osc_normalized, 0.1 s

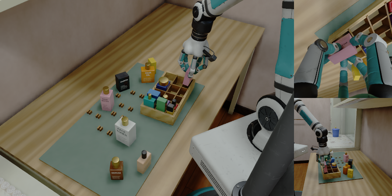R 495 3 890, 2 8 -100, 77 63 7, 19, tips 0 -19 146, 34 -11 146, 8 15 144, -8 15 145, -35 -12 146. Base. Camera -215 538 1545, 66 -31 -69, -42 -91 1

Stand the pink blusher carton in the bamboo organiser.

[0.002, 0.001, -0.017, 0.000, 0.000, 0.000, 0.94, 0.000, 0.000, 0.000, 0.000, 0.000, 0.000, 0.000, 0.000, 0.000, 0.000, 0.000, 0.000, 0.000, 0.000, 0.000, 0.000, 0.000, 0.000]
